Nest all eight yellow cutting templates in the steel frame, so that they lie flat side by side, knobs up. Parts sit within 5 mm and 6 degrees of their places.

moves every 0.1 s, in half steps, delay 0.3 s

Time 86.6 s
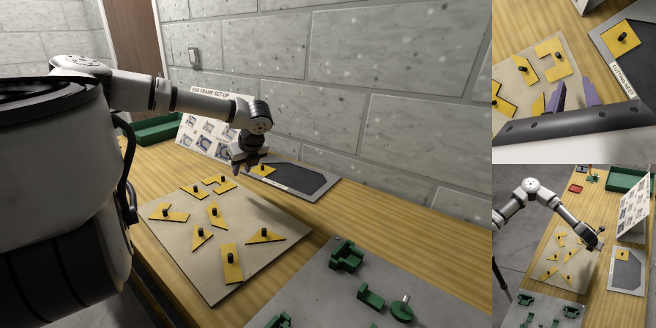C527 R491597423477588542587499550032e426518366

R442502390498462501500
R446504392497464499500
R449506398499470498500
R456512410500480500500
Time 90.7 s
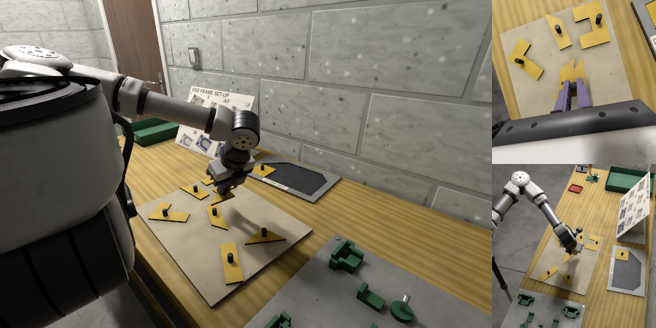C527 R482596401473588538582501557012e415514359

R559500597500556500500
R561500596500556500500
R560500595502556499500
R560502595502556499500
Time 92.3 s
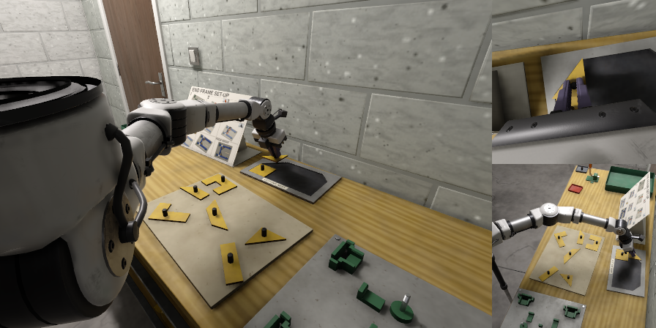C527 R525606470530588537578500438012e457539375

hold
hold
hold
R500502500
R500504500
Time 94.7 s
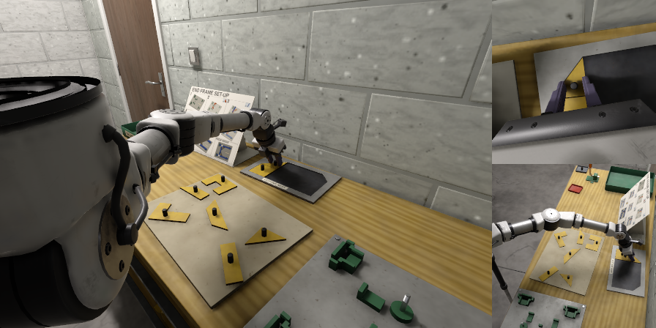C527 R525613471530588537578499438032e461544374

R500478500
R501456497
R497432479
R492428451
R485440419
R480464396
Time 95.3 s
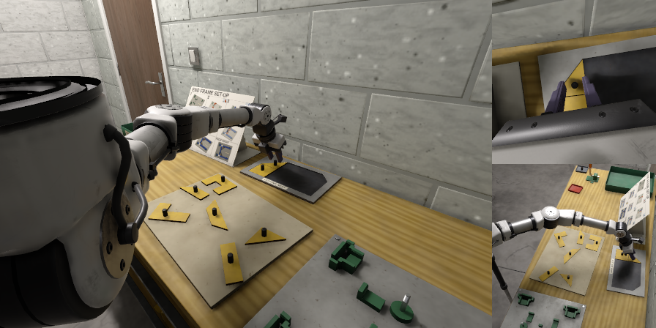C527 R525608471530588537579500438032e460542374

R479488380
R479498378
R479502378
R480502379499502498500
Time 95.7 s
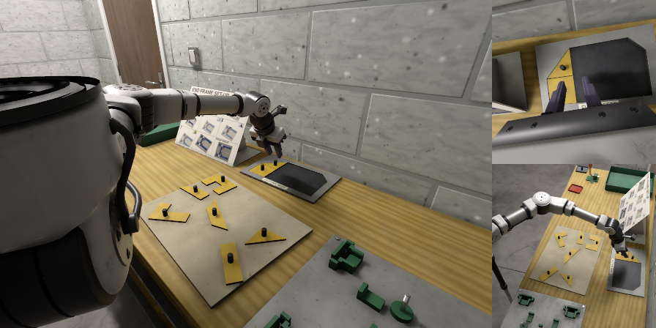C527 R523597457529588538579500438032e442531373

R479502378
R479502378
R479502378
R480502379
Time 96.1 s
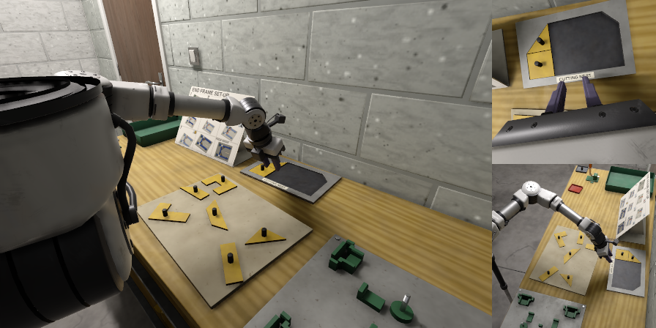C527 R518597430530588538578500438032e426524367

R480500379
R480502379
R480504382
R481506388
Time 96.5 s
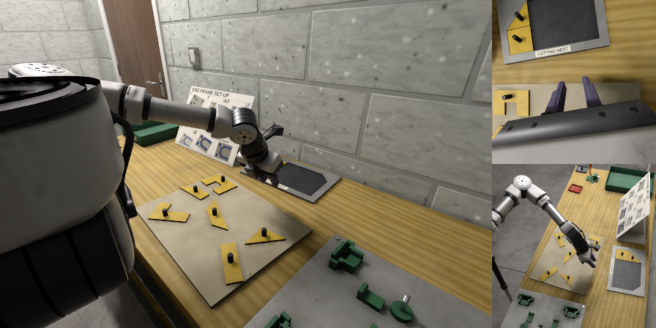C527 R514597406530588538578500438032e415520360

R484510402
R487516419e482510490
R491522445e495512496
R495524468
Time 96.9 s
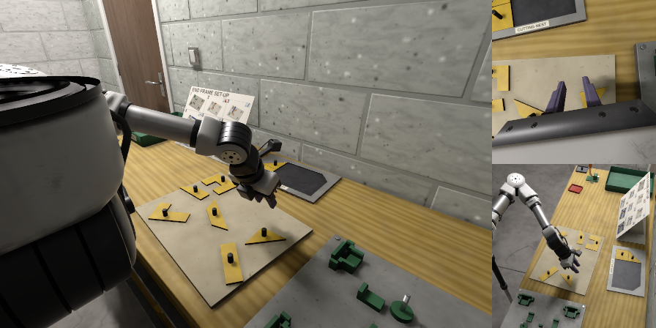C527 R510597386530587538578500438032e407520355

R499518487
hold
hold
hold
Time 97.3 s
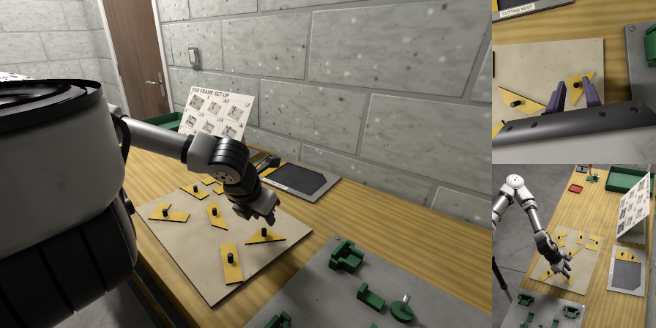C527 R509602373530588538578500438032e405522354

R499512503
R499524503
R498534501
R500534500
R500530500
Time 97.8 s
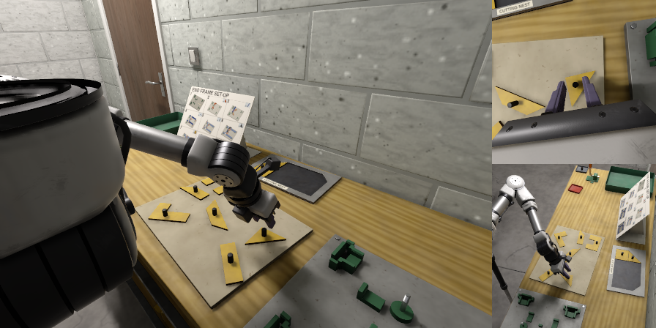C527 R508603374530588537578500438032e405524354

R500524500502502499500
R500514500
hold
hold
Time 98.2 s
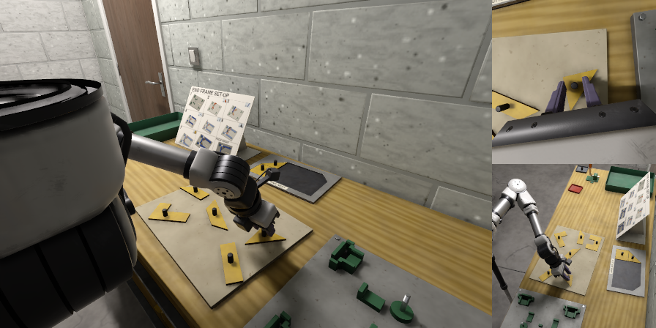C527 R509610374530588537578500438032e406529355

hold
R500500500500500500468
hold
hold
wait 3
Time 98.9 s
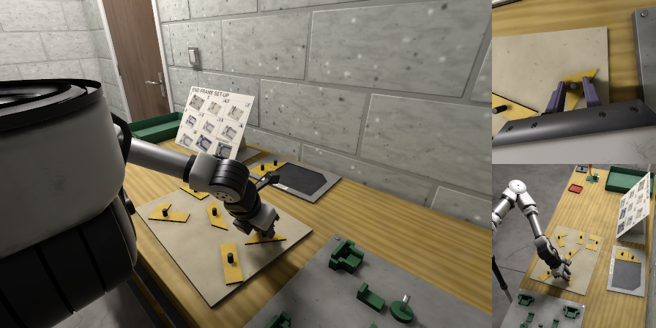C527 R509611374531587538578500437032e405531354

hold
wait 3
R500480500
R501460506
R508440525e510446501
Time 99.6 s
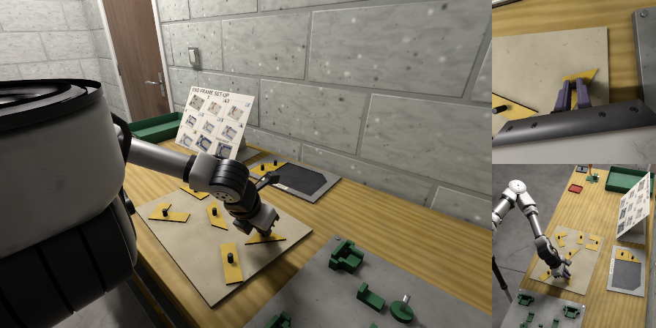C527 R509611374531587538578500437012e405531354

R516434551
R526446580
R532466597500502500500
R535484607
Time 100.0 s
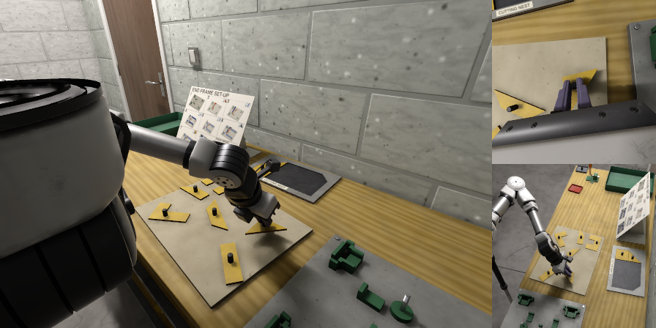C527 R509604375531587538578500437012e405525354

R534494610500504500500
R535498611
R535500611502504499500
R534500610
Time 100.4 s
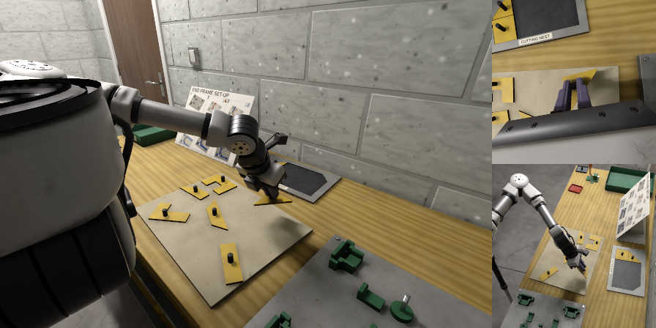C527 R515596393531588537577500436012e412519358

R534500610502504499500
R534500610
R536500609
R536502609502502499500
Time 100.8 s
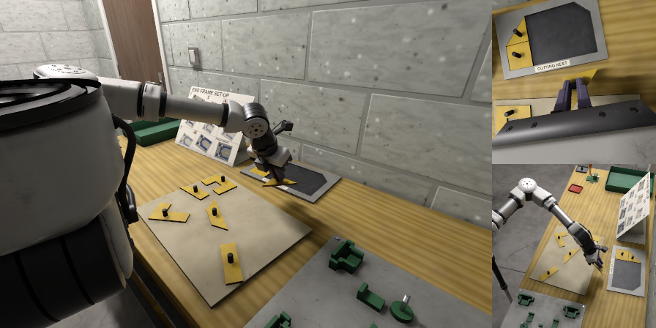C527 R522596418532588536575499434012e421521364

R534500610502504499500
R534502610
R536506609500504500500
R533520604
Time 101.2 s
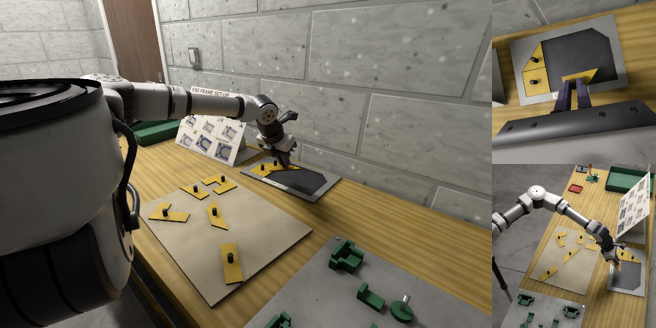C527 R529596437533587535574499433012e434526370

R529532592503502501500
R521546567
R513554541
R504552519
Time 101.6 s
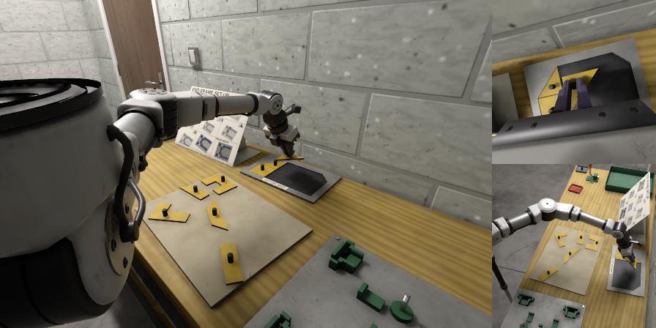C527 R536598461535588534572498431012e453534375

R501540506
R500522500
hold
hold
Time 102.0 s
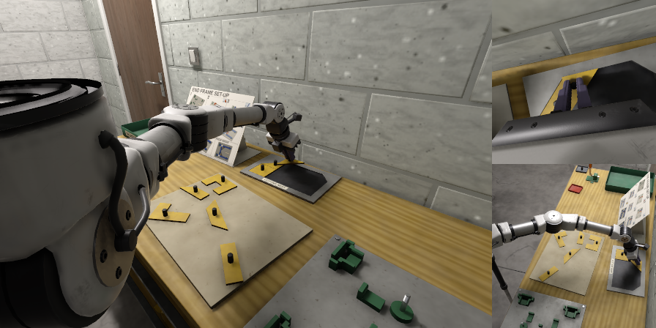C527 R538607468535587535572499431012e468542374

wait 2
R500502500
R498504501498500501500
R498506501
R500506500
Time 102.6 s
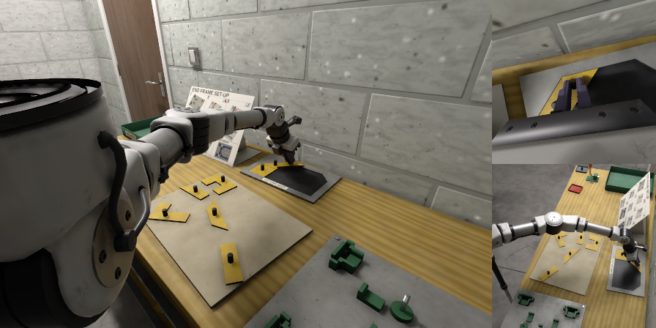C527 R538610468535587535572499431012e469544374

R500508500
R500508500
R501508502
R501508502
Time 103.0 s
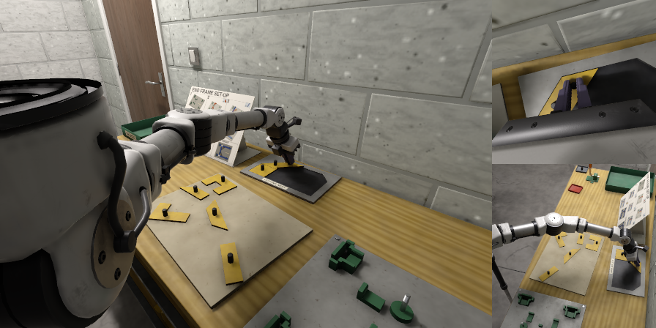C527 R538611468534588534572499431012e470544374

R501506502
R499504503
hold
hold
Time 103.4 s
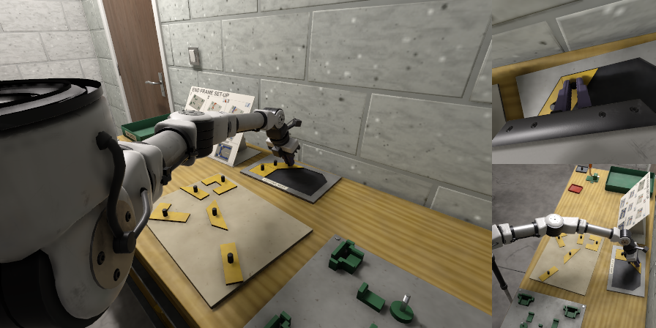C527 R538613469534588534572499431012e471545374

hold
R500500500500500500520
hold
hold
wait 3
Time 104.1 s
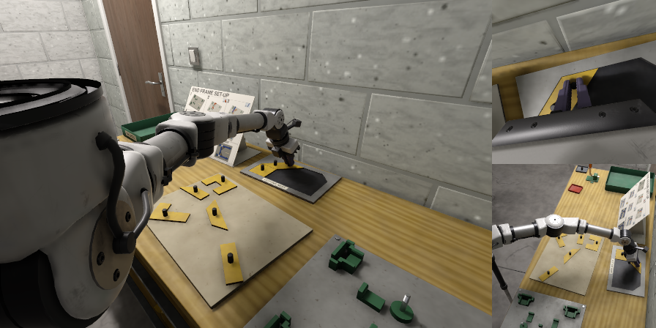C527 R538613469534587534572499431012e471545374

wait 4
R500480500
R498458497
R485432483500496500500
R468426465500488500500
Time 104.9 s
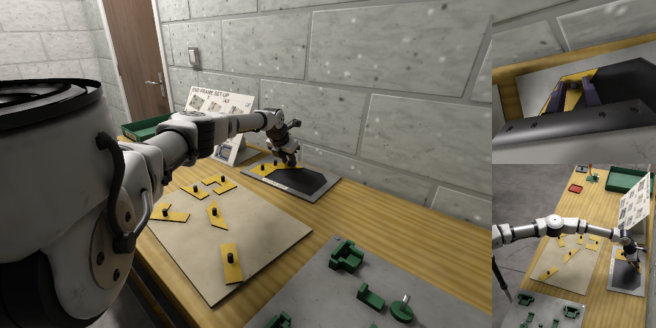C527 R538613469534587534572499431032e471545374

R450442450500472500500
R445468442500456500500
R445488442500448500500
R448496447500446500500
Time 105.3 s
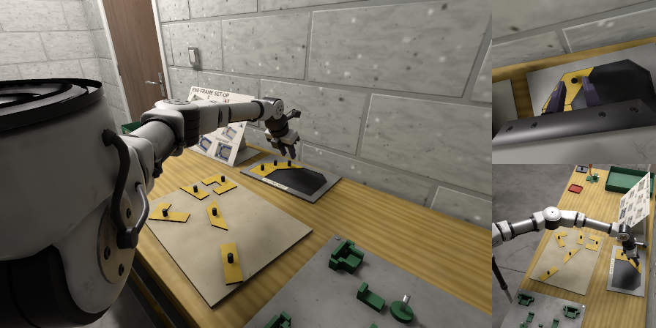C527 R536602466533587536574499433032e461538375

R447498450500446500500
R449500449500446500500
R449500449500446500500
R449500449499444498500
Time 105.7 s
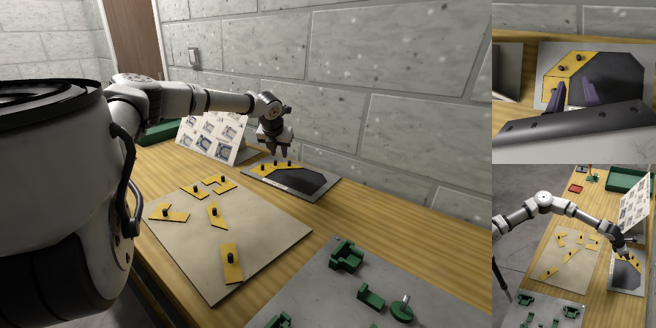C527 R525597455520587545592500460032e446526373

R449500449497444499500
R451500448498446501500
R451502445500446500500
R450500446500446500500e495482496
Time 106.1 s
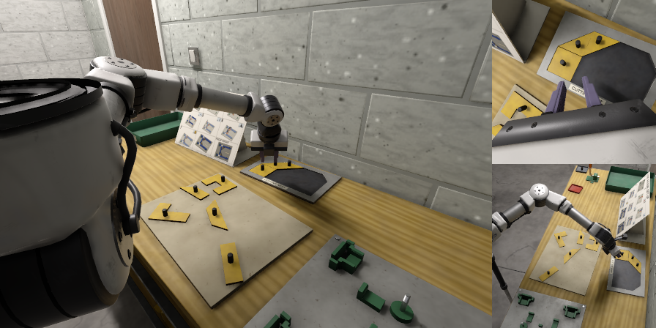C527 R516597446505587549600500492032e440519371

R449500444500444500500e495482496
R450500443498446501500
R450502443498446501500
R451500445498446501500
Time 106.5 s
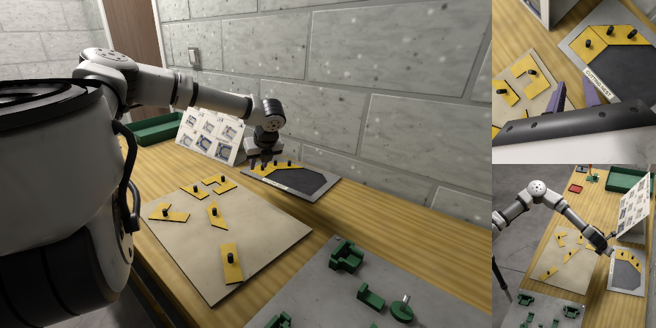C527 R506597435487587547596499529032e438516370

R451500445500444500500
R452500442500444500500
R451502441500446500500
R453502440498446501500
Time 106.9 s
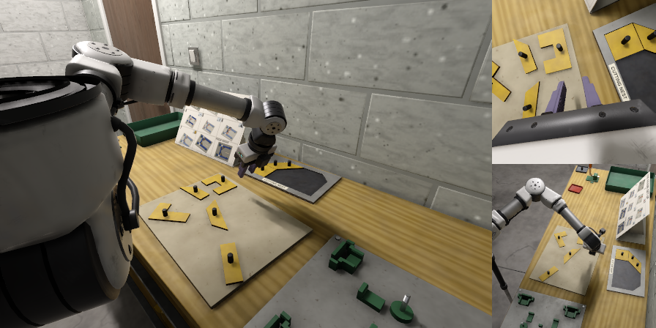C527 R495597422468587537576500565032e436513369

R450502439498448501500
R448504435498450501500
R448510435500464500500
R454516441500478500500
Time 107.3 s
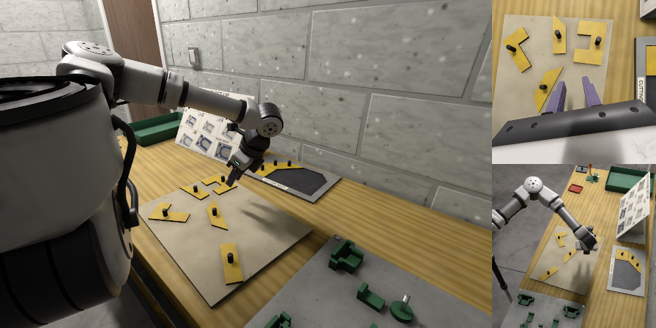C527 R485597411457587523546499589032e432513368

R466520457498490501500
R481522476
R492518491
hold
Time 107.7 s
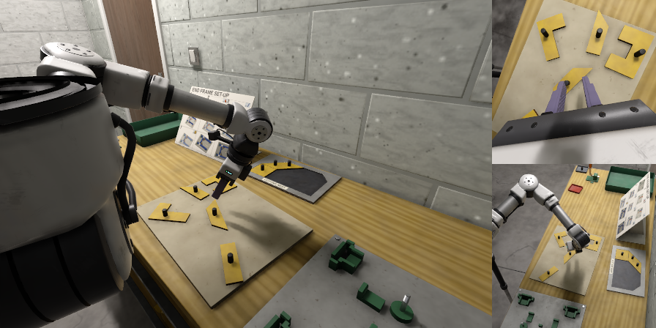C527 R477599399453587511523500597032e425513365

hold
hold
R501510497
R501522497
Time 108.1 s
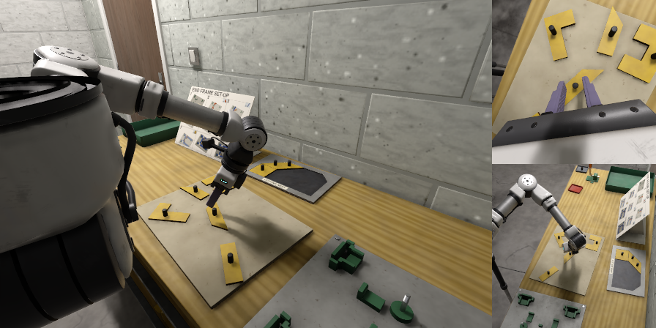C527 R473602395452587509520500598032e423515364

R501534497
R502538499
R502534499
R500524500
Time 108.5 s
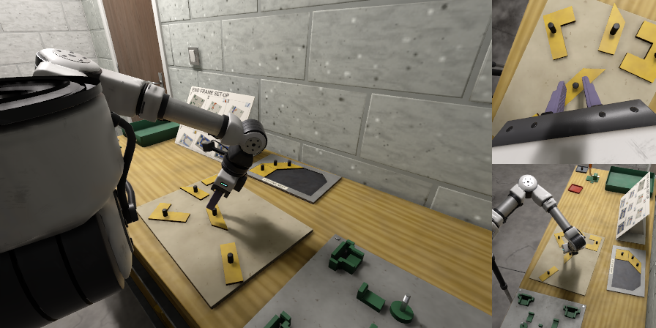C527 R473605394452587509520501598032e423516364

R497514499
hold
R500500500
hold
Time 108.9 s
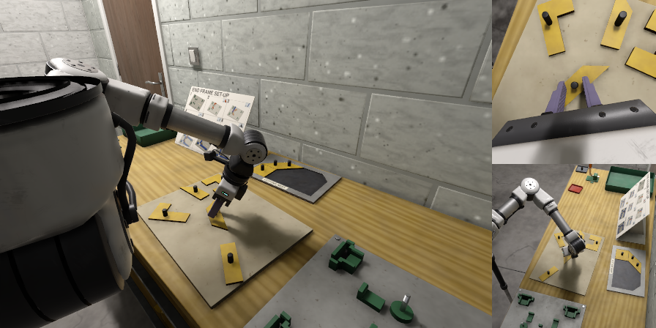C527 R473611394452587509520501598032e424520366

hold
R500500500499500498468
hold
hold
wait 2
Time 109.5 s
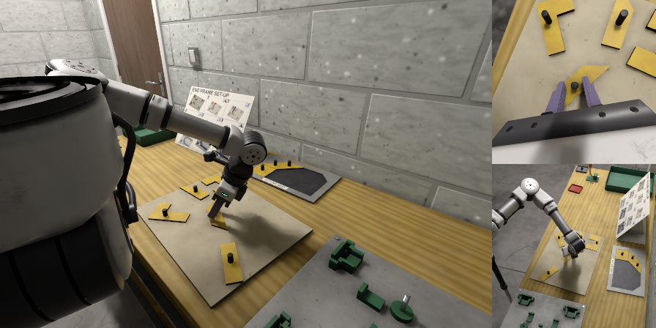C527 R473611394452587509520501598032e424520366

hold
hold
hold
hold
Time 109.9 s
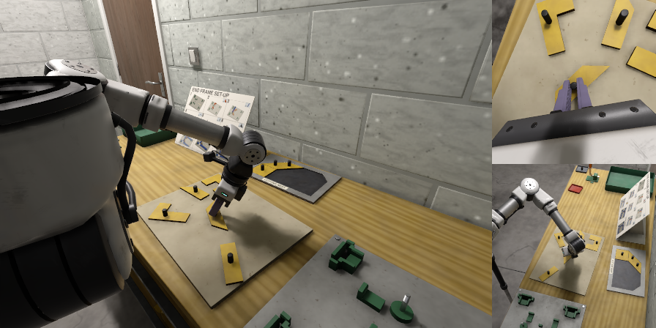C527 R473611394453588509520501598012e424520365

hold
R501480502
R505458504500502500500
R523436519500510500500
R544434535501520502500
R557448545501534502500
R558470547500546500500
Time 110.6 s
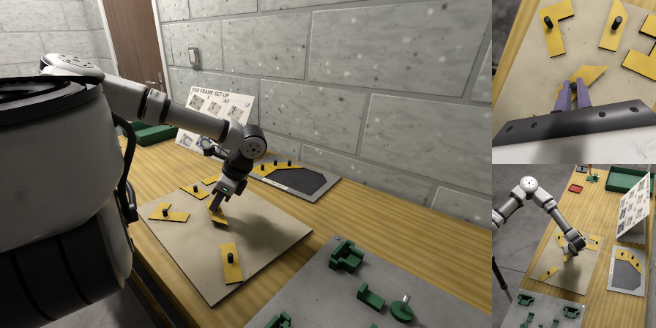C527 R474606395453588509521501598012e424518365

R553486548500552500500
R551492544502554499500
R550498542502554499500
R551500540500554500500
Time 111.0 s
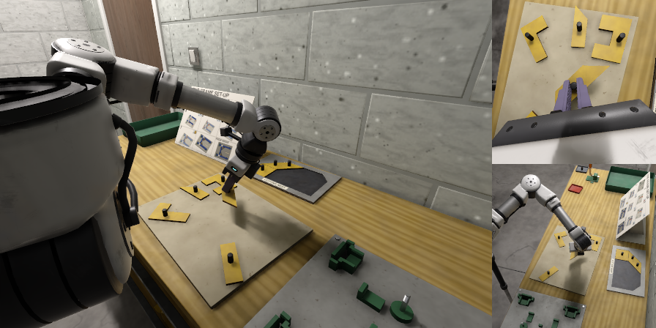C527 R484597404456587521545501589012e430512367

R551500540500552500500
R549500541500552500500
R551500540502554499500
R553500539500554500500
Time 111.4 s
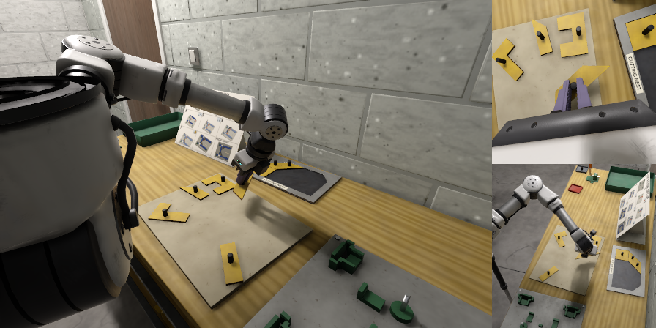C527 R494596412467587536574501567012e434511368

R553500539500554500500
R553500539500552500500
R552500537501552497500
R552500537499554498500
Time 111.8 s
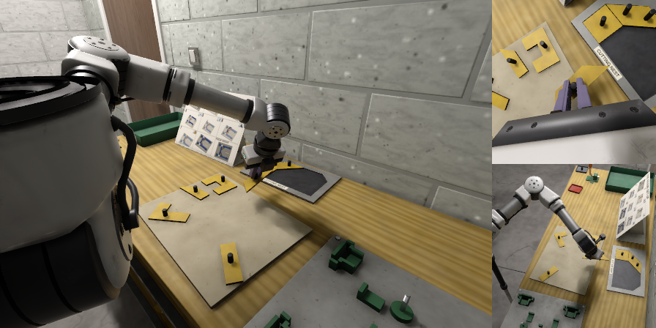C527 R505596420482587545593501536012e436511368

R551500535500554500500
R552500534500554500500
R554498533502554499500
R552498534502554499500
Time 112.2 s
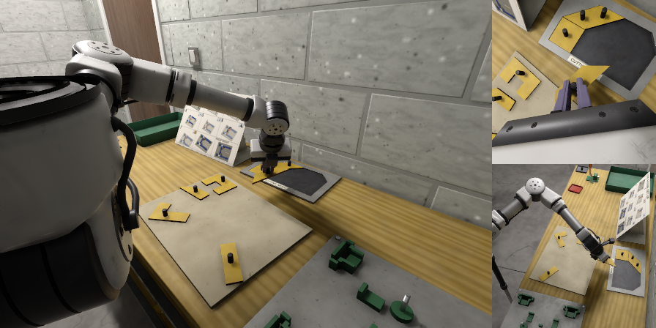C527 R514596427497587549600500505012e437513369

R552500534500552500500
R551500532500552500500
R553500531500554500500
R550500531500554500500
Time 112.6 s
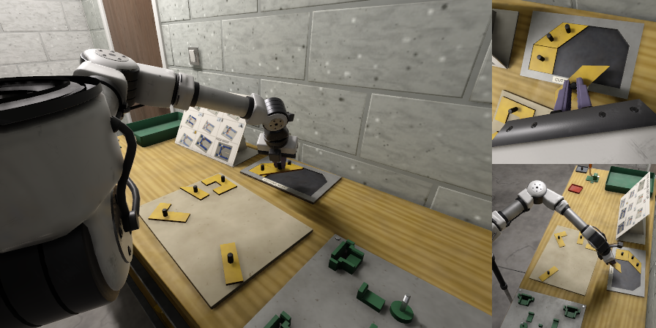C527 R526596434517587546593500464012e438516370

R550500531500554500500
R550502531500554500500
R550504531500554500500
R551506532502552499500
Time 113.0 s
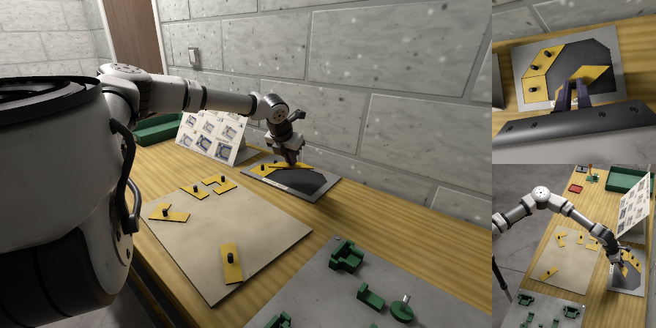C527 R536596441533587536574500433012e443522372

R559516537502550499500
R561526541502546499500
R551544532501532502500
R535554524
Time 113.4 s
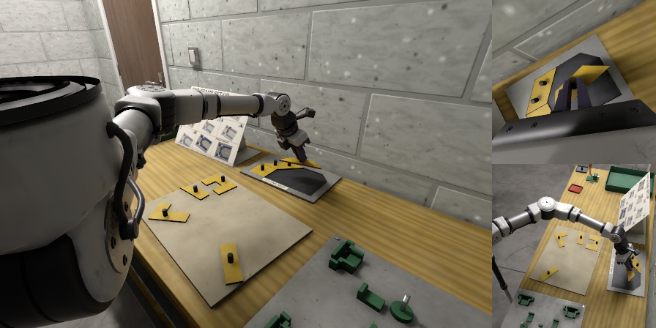C527 R546597447544587522546500411012e453532374

R517550513503504501500
R504538507
R498522504
hold
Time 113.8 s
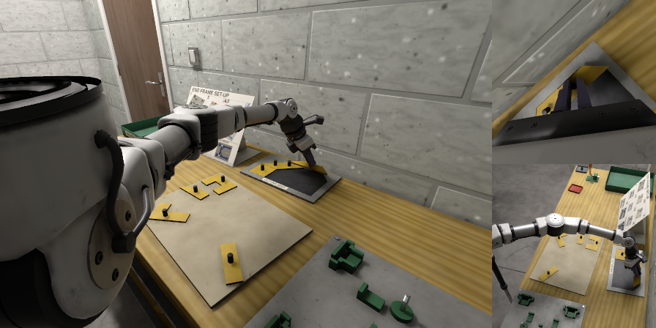C527 R555606453547587514528500404012e473542374

R500500500
hold
hold
hold
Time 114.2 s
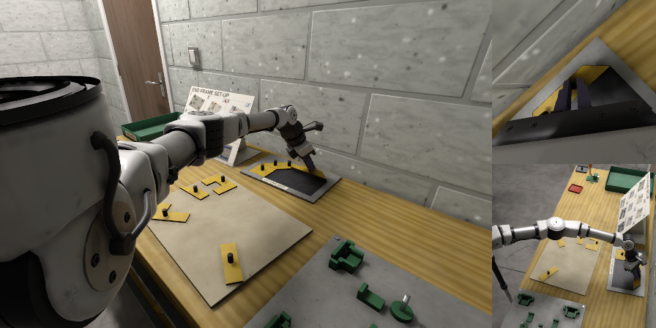C527 R555610454547587514528500404012e476545373

hold
R500502500
R501504502
R503506501
R503506501
R500506500
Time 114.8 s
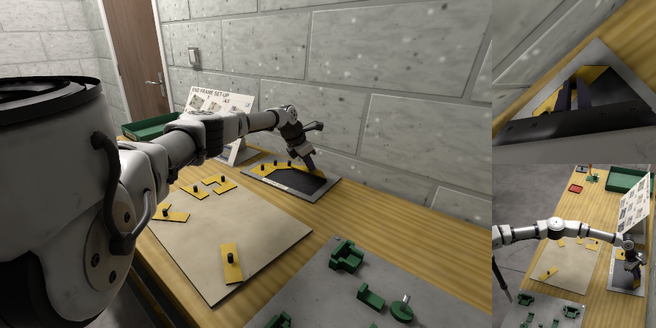C527 R555610454547587514528500404012e476545373

R498508501
R500508500
R501508502
hold
